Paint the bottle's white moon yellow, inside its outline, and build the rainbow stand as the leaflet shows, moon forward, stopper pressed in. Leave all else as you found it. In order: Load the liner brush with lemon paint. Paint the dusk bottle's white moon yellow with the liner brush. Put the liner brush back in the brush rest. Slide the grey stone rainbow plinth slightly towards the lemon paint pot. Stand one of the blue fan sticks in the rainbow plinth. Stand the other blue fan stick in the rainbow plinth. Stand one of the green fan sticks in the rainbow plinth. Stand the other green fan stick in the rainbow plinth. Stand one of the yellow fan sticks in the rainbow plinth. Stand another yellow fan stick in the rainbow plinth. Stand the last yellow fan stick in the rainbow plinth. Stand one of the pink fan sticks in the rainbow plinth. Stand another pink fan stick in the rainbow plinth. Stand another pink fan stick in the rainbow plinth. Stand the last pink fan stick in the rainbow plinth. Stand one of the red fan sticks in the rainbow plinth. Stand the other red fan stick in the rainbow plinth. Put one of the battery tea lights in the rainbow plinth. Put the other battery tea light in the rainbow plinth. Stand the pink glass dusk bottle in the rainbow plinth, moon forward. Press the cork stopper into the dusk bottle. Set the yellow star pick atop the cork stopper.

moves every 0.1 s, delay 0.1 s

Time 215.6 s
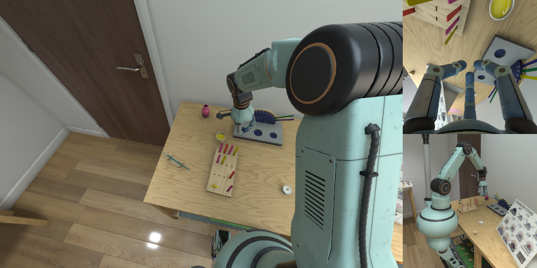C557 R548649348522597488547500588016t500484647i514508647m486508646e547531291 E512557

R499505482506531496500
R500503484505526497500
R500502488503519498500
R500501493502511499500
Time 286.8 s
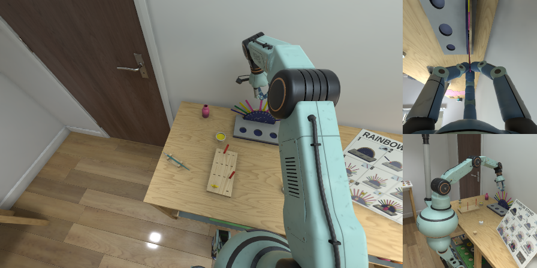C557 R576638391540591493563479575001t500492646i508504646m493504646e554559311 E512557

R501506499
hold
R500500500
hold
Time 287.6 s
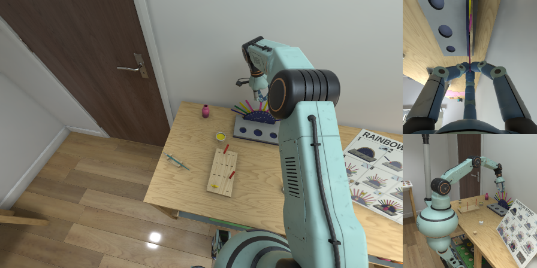C557 R576641390540591493563479575001t500492646i508504646m493504646e554560311 E512557

hold
Ri499499499m502499499
Rt500501500i499500500m501499500
Rt500499500i501500500m499500500
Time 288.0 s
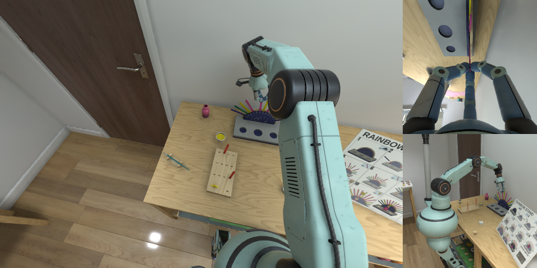C557 R576641390540591493563479575001t500492646i508505646m493504646e554560311 E512557

Rt500497500i502501500m498501500
Rt500495500i504502500m496503500
Rt500494500i505503500m494503500
Rt500495500
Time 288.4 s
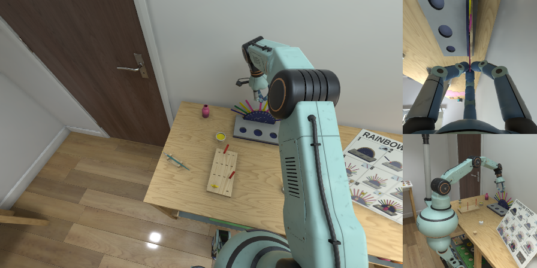C557 R576641390540591493563479575006t500489646i510506646m491505646e554560311 E512557

hold
hold
R497493500500501501500
R492484498
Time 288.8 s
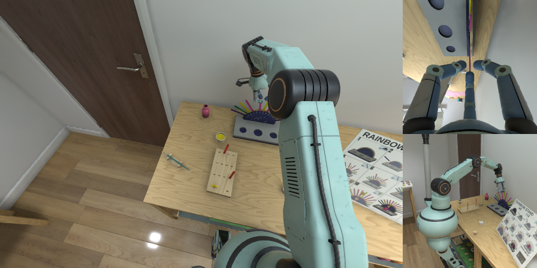C557 R576641390540591493563479575016t500484646i514508646m487508646e554560311 E512557

R486485490501502502500
R479493480502503503500
R472501468502505505500
R466506459502507507500
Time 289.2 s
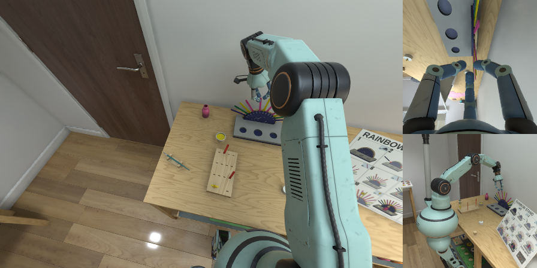C557 R571636386537593493565479573016t500484646i514508646m487508646e552552307 E512557

R465511454503508508500
R465515452503508508500
R466519452502508508500
R467521453502508509500
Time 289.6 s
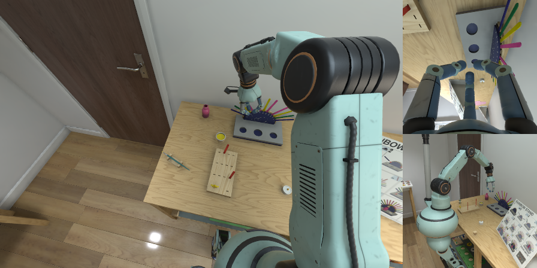C557 R558639370528596494574482565016t500484646i514508646m487508646e549536296 E512557

R469520455501508509500
R471519457501508508500
R477514467501506507500
R483510477500504505500
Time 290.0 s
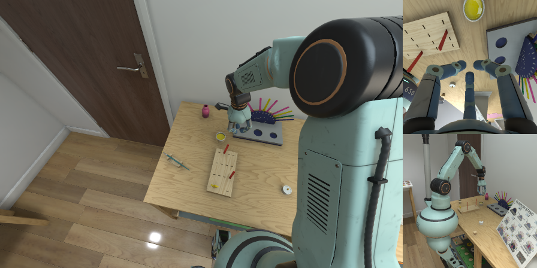C557 R542649347515599494583490555016t500484646i514508646m487508646e546528288 E512557

R491505487500503503500
R497502496
hold
R500500500
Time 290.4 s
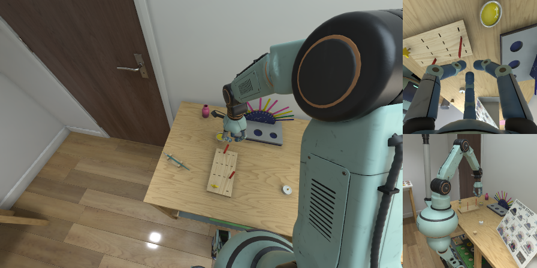C557 R537651341511599495586494551016t500484646i514508646m487508646e545526286 E512557

R500500500
hold
hold
hold
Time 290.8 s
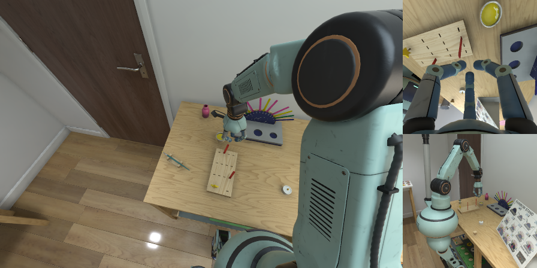C557 R537651341510599494586494551016t500484646i514508646m487508646e545526286 E512557

hold
R500500500500499500500
R498503497500494501500
R496507494500490502500
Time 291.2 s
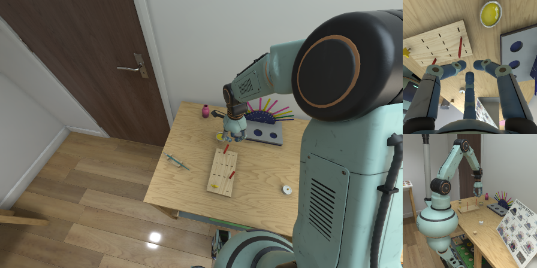C557 R537652341510599494586494551016t500484646i514508646m487508646e545526286 E512557

R495508492501487502500
R495509491501486502500
R495510492500488502500
R496512495500492502500
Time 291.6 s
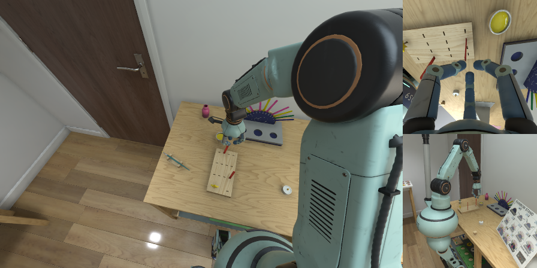C557 R536654338509600497577496564016t500484646i514508646m487508646e545526285 E512557

R497513498500496501500
R498512499
R499507500
hold
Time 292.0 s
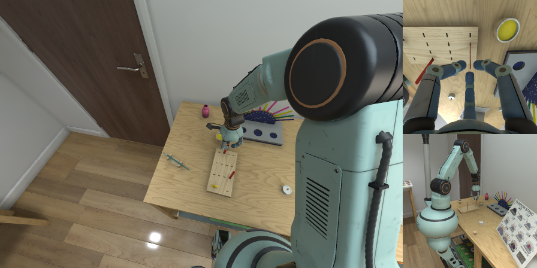C557 R534660336507600497570497571016t500484646i514508646m487508646e544528287 E512557

hold
Rt500504500i496498500m504498500
hold
Rt500505500i496498500
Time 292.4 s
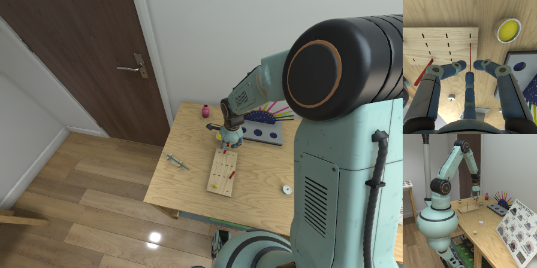C557 R534661336507600497570497571015t500485646i514508646m487507646e544528288 E512557

Rt500504500i496498500m504498500
Rt500504500i496498500m504498500
Rt500504500i496498500m504498500
Rt500505500i496497500m504498500
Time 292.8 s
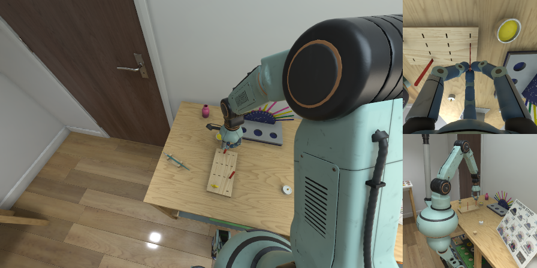C557 R534661336507600497570497571004t500490646i509505647m492505647e544528288 E512557

Rt500501499i498498499m502499499
Rt500501498i497498497
Ri497498497m502499498
Rm501499499
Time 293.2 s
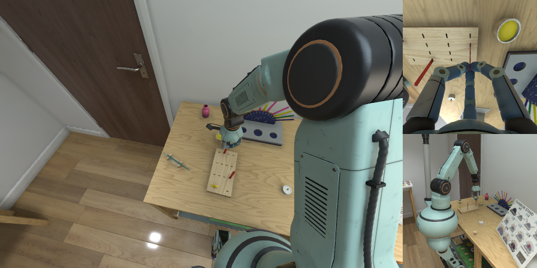C557 R534661336507600497570497571001t500491647i508505647m493504647e544528288 E512557

Ri498498499
hold
hold
R501492500
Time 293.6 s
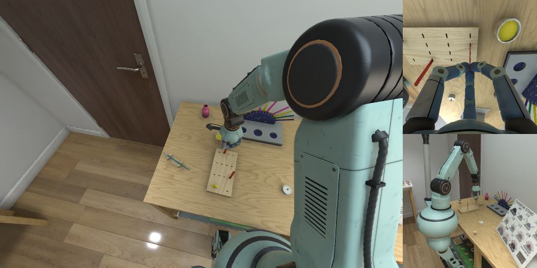C557 R534661336507600497570497571001t500491646i508505646m493504646e544528288 E512557

R502483500
R502481499
R502484499
R501491499500500500500
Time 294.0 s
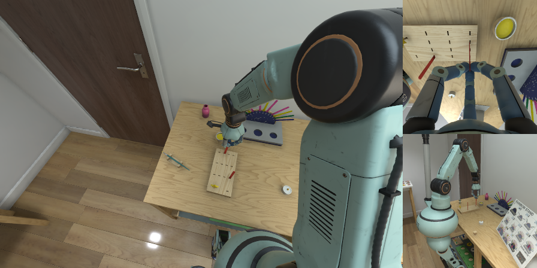C557 R535655336507600498570497571001t500491646i508505646m493504646e545525284 E512557

hold
hold
R500500501
hold
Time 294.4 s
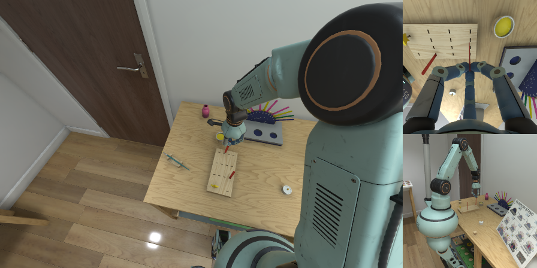C557 R535653336507600498570497571001t500491646i508505646m493504646e545524283 E512557

hold
hold
hold
hold
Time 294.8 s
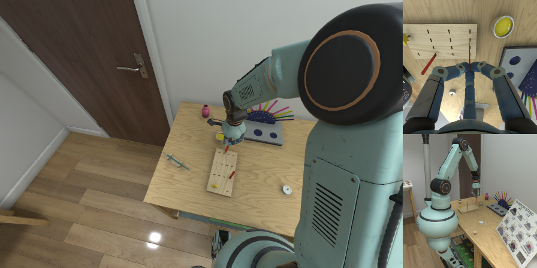C557 R535653336507600498570497571001t500491646i508505646m493504646e545524283 E512557

R506496510500499497500
R512491523499499495500
R518487536498499492500
R523483546498499489500
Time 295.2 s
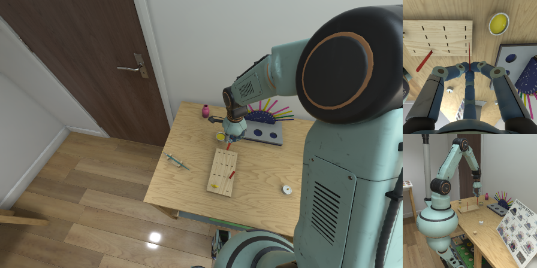C557 R537651341510599497569495572001t500491646i508505646m493504646e546525284 E512557

R525481550497499488500
R527480553497499487500
R527481553498499487500
R527481553498499487500
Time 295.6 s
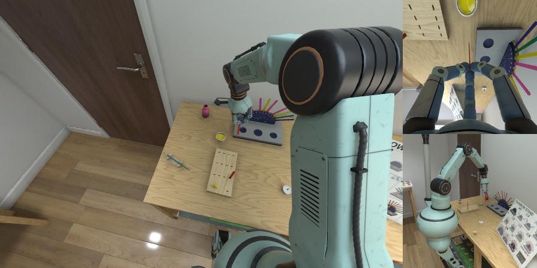C557 R548643362526596493567487573001t500491646i508505646m493504646e546535294 E512557

R525482550497499488500
R523483546498499488500
R518487536499499490500
R512492524499499493500
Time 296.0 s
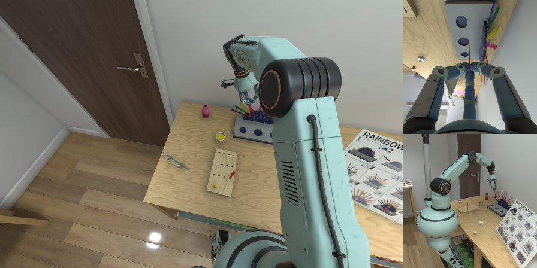C557 R559635383542590489563479575001t500491646i508505646m493504646e545553307 E512557

R506496512
hold
hold
hold
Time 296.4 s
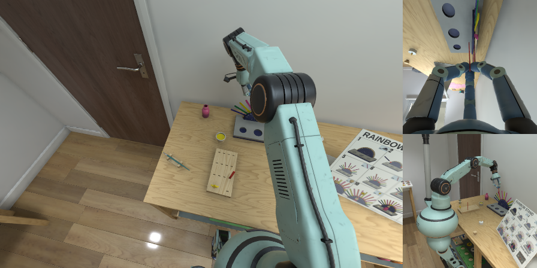C557 R563632390548587489561476576001t500491646i508505646m493504646e545562312 E512557

hold
hold
hold
hold
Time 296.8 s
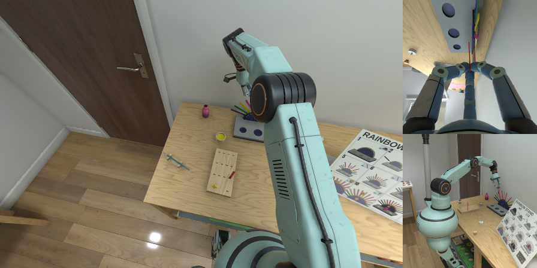C557 R563632390548587489561476576001t500491646i508505646m493504646e545562312 E512557

hold
R504505504501500498500
R507510507502499497500
R507511506
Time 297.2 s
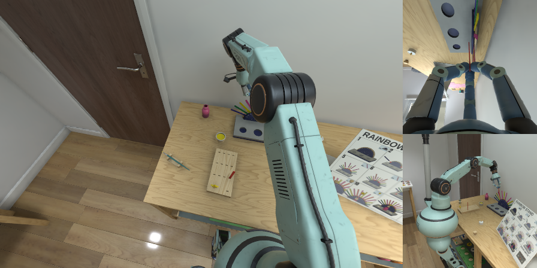C557 R563633391549587490560475576001t500491646i508505646m493504646e545563312 E512557

R505508504501500499500
R503505504
R502503504
R502503503
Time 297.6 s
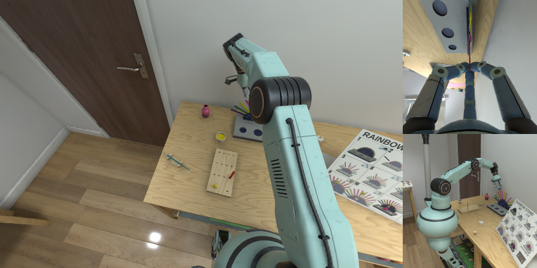C557 R566636393551586491560473575001t500491646i508505646m493504646e545566313 E512557

R502502502
R501502501
R501502500
R501504499
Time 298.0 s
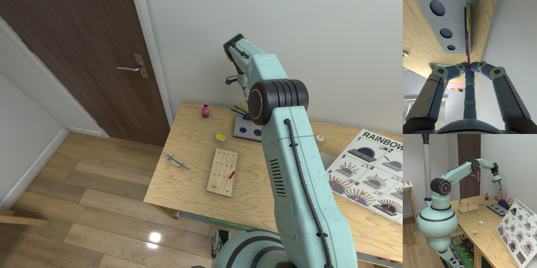C557 R566637394551586491560472575001t500491646i508505646m493504646e546568314 E512557

R502505499
R503506499
R503508498
R503509498
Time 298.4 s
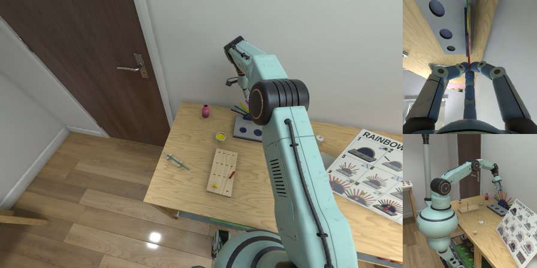C557 R567640393551586491560472575001t500491646i508505646m493504646e546568314 E512557

R503509498
hold
R501502500
hold
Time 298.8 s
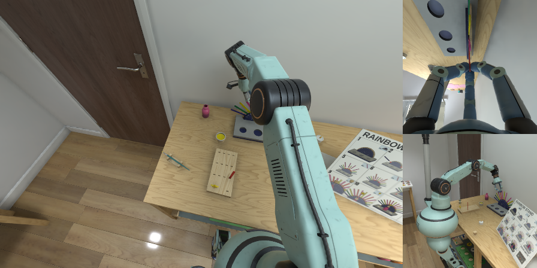C557 R568643392551586491560472575001t500491646i508505646m493504646e547568314 E512557

hold
hold
hold
hold
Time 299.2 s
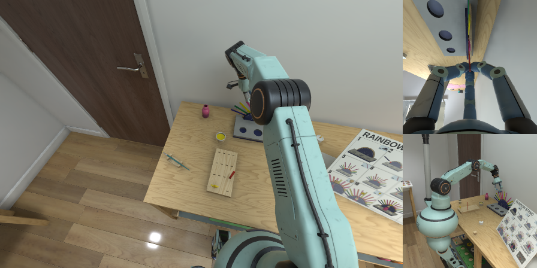C557 R568643392551586491560472575001t500491646i508505646m493504646e547568314 E512557

Rm502499499
Rt500501500i499499500m501500500
Rt500499500i501500500m499500500
Rt500497500i502501500m497501500
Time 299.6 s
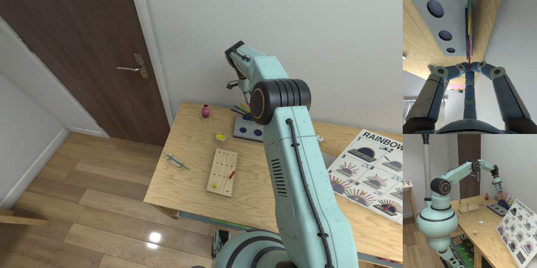C557 R568643392551586491560472575001t500491646i508505647m494504646e547568314 E512557

Rt500495500i504502500m496502500
Rt500494500i505503500m494504500
hold
hold
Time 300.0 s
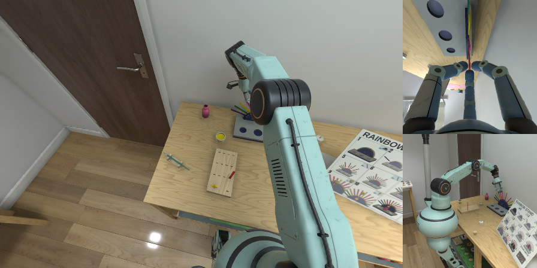C557 R568643392551586491560472575008t500487646i510506647m491505646e547568314 E512557

hold
R496493499
R492485498
R488483490500501500500
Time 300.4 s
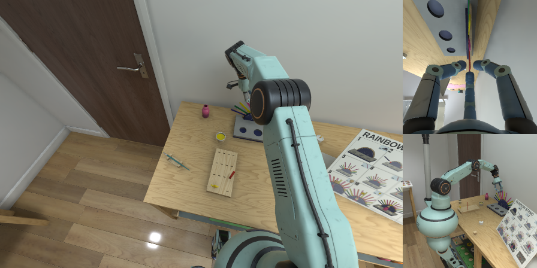C557 R568642392551586491560473575016t500484646i513508647m487508646e546567314 E512557

R485488478500502500500
R482492464500504501500
R480495453499505501500
R480500447499506501500
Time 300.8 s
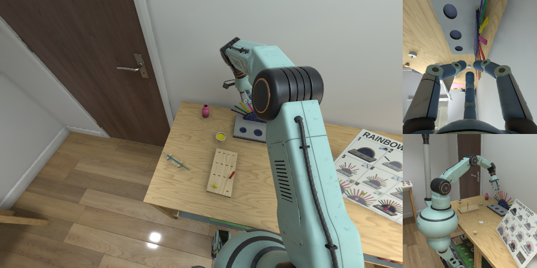C557 R562637386551586491561472574016t500484646i513508647m487508646e544555308 E512557

R479504445499506501500
R480508444499507502500
R482512445499507502500
R482515444499507501500
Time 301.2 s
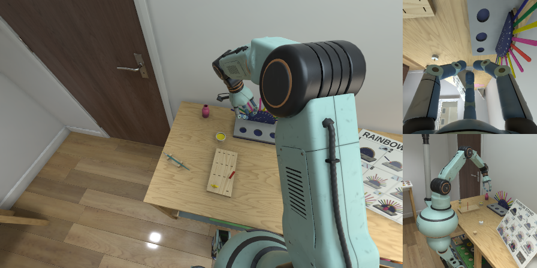C557 R554637363549586487567473569016t500484646i513508647m487508646e541538297 E512557

R483516445499507501500
R483517445499507501500
R484517446499506501500
R485516448499506501500
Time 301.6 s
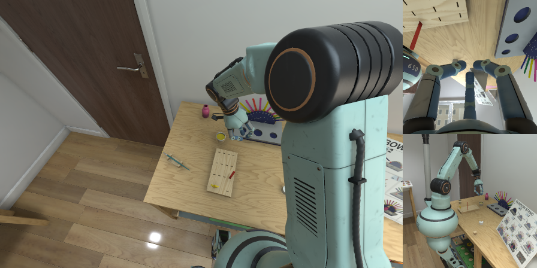C557 R547644339546587482574474562016t500484646i513508647m487508646e539530288 E512557

R485515450498506501500
R487511461499505501500
R491508472499504501500
R495504485
